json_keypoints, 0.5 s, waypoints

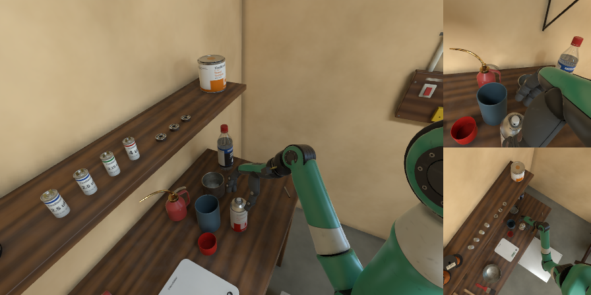R 464 -179 169, 19 39 -90, 87 -49 -3, 79, tips 22 8 153, 30 107 155, 5 108 154. Camera 241 287 786, 41 -68 -61, -87 -48 -5
{"arm": {"points": [441.6, -226.3, 276.7, 421.1, -155.1, 170.2, 507.1, -203.3, 167.1], "thumb": [21.6, 8.4, 153.0], "index": [29.9, 107.3, 154.5], "middle": [5.3, 107.5, 154.1]}}

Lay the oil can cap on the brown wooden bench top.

{"arm": {"points": [463.1, -147.1, 326.1, 428.7, -94.7, 211.8, 526.1, -124.8, 214.1], "thumb": [21.7, 6.4, 152.9], "index": [29.9, 109.1, 154.5], "middle": [5.4, 109.5, 154.1]}}
